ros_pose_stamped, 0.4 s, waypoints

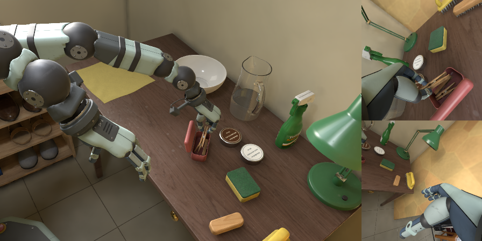R 542 4 341, 0 0 -100, 100 0 0, 81, tips 13 -10 103, 18 89 104, 3 90 105, -11 90 102. L 701 374 85, -3 7 -100, -99 11 4, 2, tips 13 -28 104, 13 -48 106, 5 -37 55, -9 -36 49. Camera 675 -347 826, -6 71 -70, 99 15 8
right_pose: {position: {x: 0.5420, y: 0.0041, z: 0.3408}, orientation: {x: -0.707, y: -0.707, z: 0.001, w: 0.000}}
right_gripper: {position: 0.0806}
right_thumb: {thumb_x: 0.0125, thumb_y: -0.0103, thumb_z: 0.1033}
right_index: {index_x: 0.0178, index_y: 0.0890, index_z: 0.1043}
right_middle: {middle_x: 0.0033, middle_y: 0.0896, middle_z: 0.1053}
right_ring: {ring_x: -0.0106, ring_y: 0.0899, ring_z: 0.1022}
left_pose: {position: {x: 0.7006, y: 0.3740, z: 0.0852}, orientation: {x: -0.667, y: 0.744, z: 0.036, w: 0.013}}
left_gripper: {position: 0.0023}
left_thumb: {thumb_x: 0.0129, thumb_y: -0.0279, thumb_z: 0.1042}
left_index: {index_x: 0.0134, index_y: -0.0484, index_z: 0.1057}
left_middle: {middle_x: 0.0053, middle_y: -0.0373, middle_z: 0.0547}
left_ring: {ring_x: -0.0087, ring_y: -0.0360, ring_z: 0.0487}

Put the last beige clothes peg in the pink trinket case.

right_pose: {position: {x: 0.5415, y: 0.0045, z: 0.3406}, orientation: {x: -0.707, y: -0.707, z: 0.001, w: 0.000}}
left_pose: {position: {x: 0.6973, y: 0.3740, z: 0.0578}, orientation: {x: -0.667, y: 0.744, z: 0.035, w: 0.014}}
left_gripper: {position: 0.0005}
left_thumb: {thumb_x: 0.0134, thumb_y: -0.0314, thumb_z: 0.1037}
left_index: {index_x: 0.0139, index_y: -0.0448, index_z: 0.1047}
left_middle: {middle_x: 0.0052, middle_y: -0.0372, middle_z: 0.0545}
left_ring: {ring_x: -0.0087, ring_y: -0.0360, ring_z: 0.0488}
